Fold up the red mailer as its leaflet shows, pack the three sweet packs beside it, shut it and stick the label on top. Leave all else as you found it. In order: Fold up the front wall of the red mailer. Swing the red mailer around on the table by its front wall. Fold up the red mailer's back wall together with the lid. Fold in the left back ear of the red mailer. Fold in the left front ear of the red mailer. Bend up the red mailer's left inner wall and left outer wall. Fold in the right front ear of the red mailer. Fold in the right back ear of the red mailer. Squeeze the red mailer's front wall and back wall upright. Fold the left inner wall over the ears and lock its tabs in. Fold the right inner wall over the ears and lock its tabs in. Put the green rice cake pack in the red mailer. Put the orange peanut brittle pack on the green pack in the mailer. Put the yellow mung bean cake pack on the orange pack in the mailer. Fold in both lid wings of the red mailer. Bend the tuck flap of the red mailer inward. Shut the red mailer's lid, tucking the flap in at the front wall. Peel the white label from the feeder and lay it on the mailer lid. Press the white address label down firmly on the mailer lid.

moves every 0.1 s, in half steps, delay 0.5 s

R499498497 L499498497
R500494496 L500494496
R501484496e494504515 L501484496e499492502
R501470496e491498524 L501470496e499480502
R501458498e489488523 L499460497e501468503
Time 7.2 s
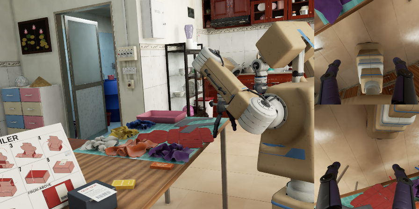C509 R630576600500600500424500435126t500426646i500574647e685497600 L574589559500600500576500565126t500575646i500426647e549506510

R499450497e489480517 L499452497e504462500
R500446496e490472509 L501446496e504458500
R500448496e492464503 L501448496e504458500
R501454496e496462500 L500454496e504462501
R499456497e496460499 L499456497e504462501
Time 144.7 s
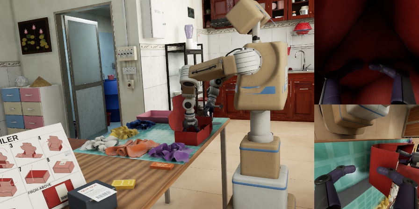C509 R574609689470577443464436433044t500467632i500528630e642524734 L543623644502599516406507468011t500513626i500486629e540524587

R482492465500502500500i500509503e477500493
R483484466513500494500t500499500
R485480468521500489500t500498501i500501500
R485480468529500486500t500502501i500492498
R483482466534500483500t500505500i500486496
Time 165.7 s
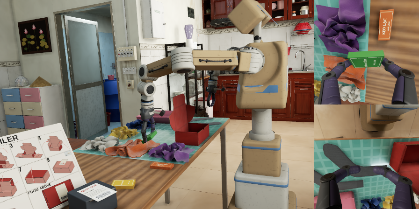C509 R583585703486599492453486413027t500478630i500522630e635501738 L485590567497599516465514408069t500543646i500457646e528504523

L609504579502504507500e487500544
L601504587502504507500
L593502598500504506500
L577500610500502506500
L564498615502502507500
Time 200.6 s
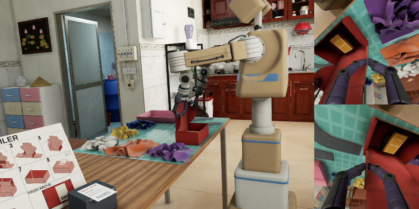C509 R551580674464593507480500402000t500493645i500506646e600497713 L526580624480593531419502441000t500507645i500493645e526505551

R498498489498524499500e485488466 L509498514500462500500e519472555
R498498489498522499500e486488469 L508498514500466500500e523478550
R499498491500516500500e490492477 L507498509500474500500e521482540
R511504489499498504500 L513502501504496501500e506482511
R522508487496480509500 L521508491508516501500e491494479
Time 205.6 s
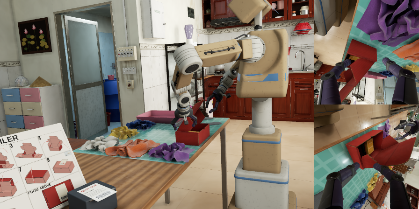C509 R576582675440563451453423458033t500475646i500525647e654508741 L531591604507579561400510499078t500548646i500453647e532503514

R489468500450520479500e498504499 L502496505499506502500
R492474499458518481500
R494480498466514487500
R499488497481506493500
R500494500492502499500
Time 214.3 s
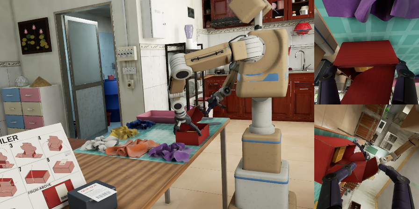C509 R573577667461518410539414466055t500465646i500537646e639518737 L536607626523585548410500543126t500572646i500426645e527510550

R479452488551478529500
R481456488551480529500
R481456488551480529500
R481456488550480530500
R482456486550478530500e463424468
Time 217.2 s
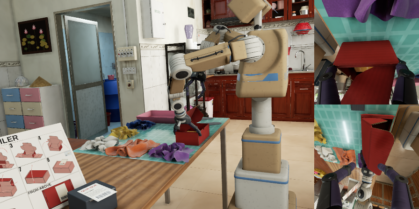C509 R549558649467591476588520457054t500465646i500535647e602466704 L536607626524585548410500544126t500572646i500426645e527510551

R523530490505500508500
R523532490505500508500
R523530492503500510500
R523530492503500510500
R521530489505500508500
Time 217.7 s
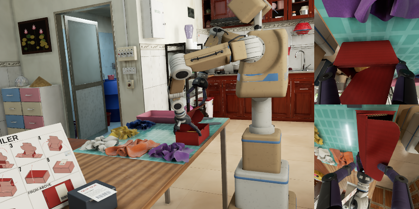C509 R551567645463591480587525457054t500465646i500535647e597470699 L536607626523585547410500544126t500572646i500426645e527510551

R521532491505500508500
R513532494507500516500e483526467
R504532500511500521500e481530460
R495530502511500521500e483548476
R487530506508500518500e489560500
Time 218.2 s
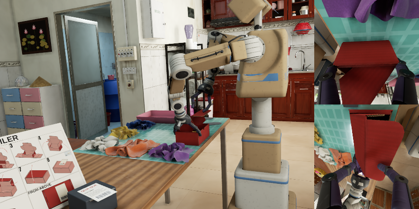C509 R557577642456588483584534458054t500465646i500535647e593477694 L536607626523585547410500544126t500572646i500426646e527510551

R480530512506500513500e495562519
R478528513i500496500e505554530
R480530514499502497500e508540533
R482528512494502487500i500495500e511522532
R488530508490500477500i500494500
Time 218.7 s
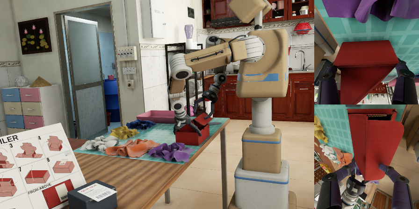C509 R557585642443582489578549462057t500465646i500538647e589487688 L536607626523585548410500544126t500573646i500427646e527510551

R495530502484500470500
R500526500482500465500i500494500
R507520498482500465500
R513512494483500466500i500496499
R515504495486500471500t500505500i500492499
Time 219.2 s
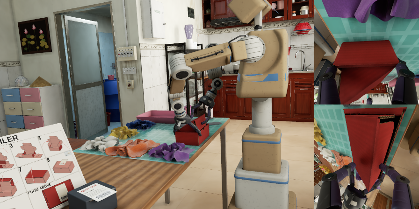C509 R553593644450585487581542460056t500465646i500538646e590496695 L536607626523585548410500543126t500573646i500427646e527511550

R513498494490500481500t500508499i500490498
R510498497t500510499i500491499
Rt500512498i500491498
Rt500509499i500495499
Rt500508500i500497500 L503498499500500500500
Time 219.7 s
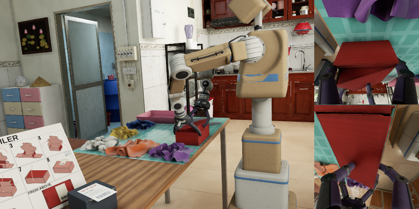C509 R555598643474593475589513456057t500462646i500535647e592498700 L536607626523585548410500544126t500573646i500426646e527511550

Rt500507500
hold
Rt500507499i500496499
hold
hold
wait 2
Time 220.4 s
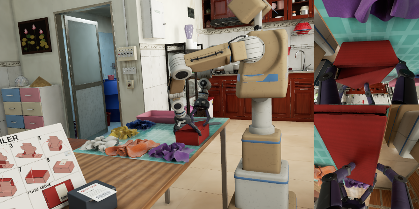C509 R555598643478594473589508456050t500464646i500531646e593498700 L536607626524585547410501544126t500573646i500426646e527510550

Lt500475506i500548506
Rt500506500i500497500 Lt500488503i500522506
Rt500505500i500499500 Lt500501500i500500501
Lt500502500i500498500
Rt500504500i500500499 Lt500503499i500496499
Lt500509495i500491495
Lt500513491i500488492
Ri500500501 L502496501t500512492i500489492
Lt500505497i500495496
Rt500501500i500502501 Lt500500501i500501500
Ri500502500 Lt500498502
R505502498495500490500
R508508497489500479500i500502500
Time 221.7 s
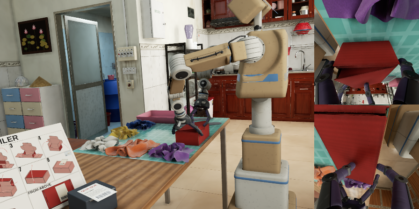C509 R556598643478594473589508456052t500464646i500532646e593498700 L536607626524585547410501544126t500588637i500412638e527511550

R508510497487498473500
R507508498489498479500
R504504500
hold
Rt500503500
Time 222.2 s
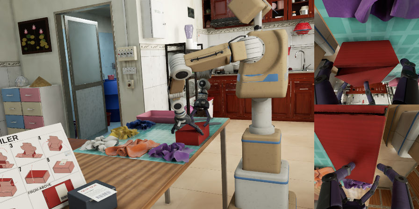C509 R556599642482594471589503455055t500463646i500534647e592499700 L536607626523585548410500544126t500588638i500413638e527510550

R502498501500500500500
hold
Rt500502499
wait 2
R504500500498500495500t500499500 L503500499
R507504498495500492500t500498501 L503502499
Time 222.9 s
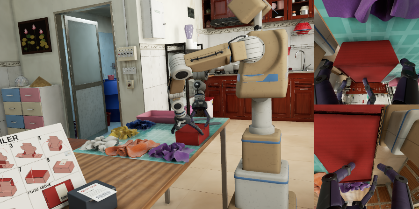C509 R556600642492594466589491456053t500465646i500535647e592501700 L536607626524585548410501544126t500588638i500413638e527510550

R506506500 L503500499500502500500
hold
Rt500498501
R507506498500500496500
hold
hold
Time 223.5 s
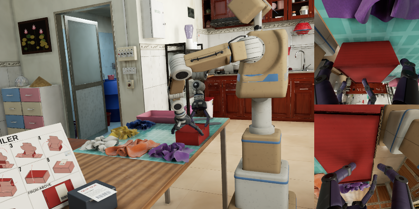C509 R557600642495593464589487456053t500465645i500535647e592501699 L536608626524585547410501544126t500588638i500413638e527511550

Rt500498502
Rt500497502
hold
R504508500 L502498501
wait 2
Rt500496501 L502496501
hold
R506492500t500495501 L498484493
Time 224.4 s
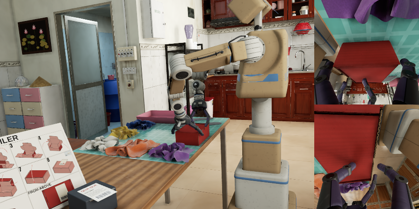C509 R557600642495593464589488456052t500466646i500535647e592501700 L536608626524585547410501544126t500588638i500413638e527511551

R509464504500502496500 L493460480
R515448523500518496500t500498500 L488438465501500503500
R532456555501542492500t500502499 L485428456503500503500
R546474585502562488500t500503499 L485432440510504513500
R555488601503574486500e563490587 L489444425524510527500e515482379
R558494609503580486500t500506500i500495500e568490580 L493456407535516542500t500486508i500510507e540506337
R558496609504582484500 L495464393544520552500i500511507e574530316
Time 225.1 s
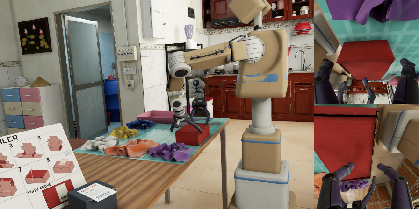C509 R557595643496593464588486454057t500461647i500535647e593499700 L535602623524585548410500544126t500588638i500413638e526508548

R557496606504580484500t500505500i500495500 L492468389549520556500t500487506i500511507e601536329
R558496611506582485500t500503499i500496499 L489470384553520557500t500492502i500512504e616526352
R555498607506578485500t500510498i500487497 L488470388551520556500i500511502e605512395
R554500605504576484500t500504499i500495499 L488472388550518558500t500497500i500511501e583506431
R547498594503568486500t500508498i500489497 L486472387552518559500t500496500i500512500e551510464
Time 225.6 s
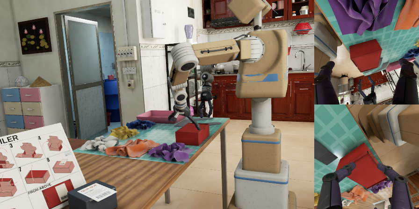C509 R571591670485595474536481409048t500468646i500532647e611494725 L530587602506575566420464548126t500578644i500419643e534502509

R537498570504552491500t500496501i500505502 L485472391550518558500t500490500i500512500e515528495
R524498544503534493500t500496501 L488476403544516552500t500490500i500512500e495548513
R510498519i500507502 L497482426534514539500t500491500i500512500
R502498505 L505488455523510524500t500493500i500512500
R502498501502500501500 L509494482512506513500t500494500i500512500
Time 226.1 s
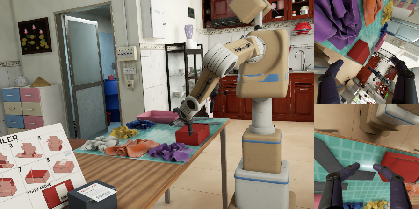C509 R586590698484598489465484408030t500475645i500522645e631493737 L526578573490535593461413529116t500569646i500436647e558506483

Lt500493500i500512500
Lt500492500i500512500
L504498501t500491500i500512500
Lt500491500i500512500
Lt500491500i500512500
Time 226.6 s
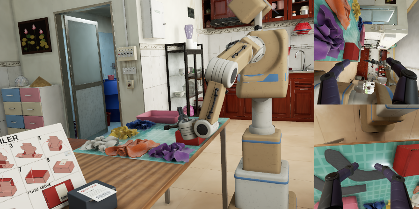C509 R588590704486599492450486414039t500472646i500527647e634492738 L524573556494508599492401508084t500555646i500454647e557517486

R503498503 Lt500491500i500511500
Lt500489500i500505500
Lt500488500i500504500
R502498501 Lt500488500
Lt500498499i500505499
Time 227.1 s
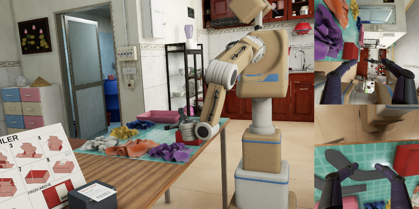C509 R588590704486599493451486414039t500472646i500527647e634492738 L524573556494507600492401507054t500542646i500472647e557517486

Lt500491497i500516495
Lt500497499i500503499 B500502500
Lt500489498i500511496 B500507500
Lt500499502i500491503 B501514500
B502522501
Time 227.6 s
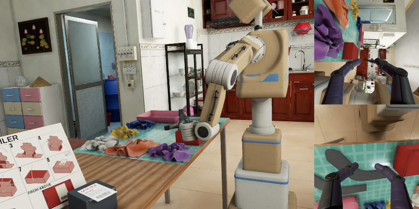C509 R588590704486599493451486414039t500472646i500527647e635492738 L524573556494507600492401507032t500527646i500478647e557518486

B502530501
Lt500501500i500496501 B503537501
B503544501
B503550501
B504557501
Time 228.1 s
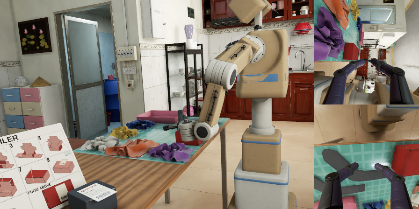C509 R587590701485599492451486414039t500472646i500527647e633492736 L522573553494507600492401507017t500520645i500486645e556518483

B504560502
B505566502
B505569502
B505570502
B505573501
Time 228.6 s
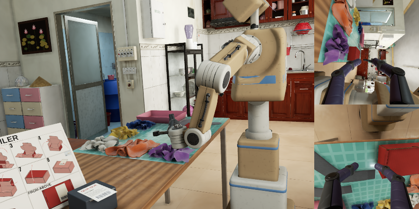C509 R573590678486599492451486414039t500472646i500527647e619492712 L510573530493507599492401507026t500522646i500479647e543518460

B505574501
B505573502
B505571502
B504569502
B504566502
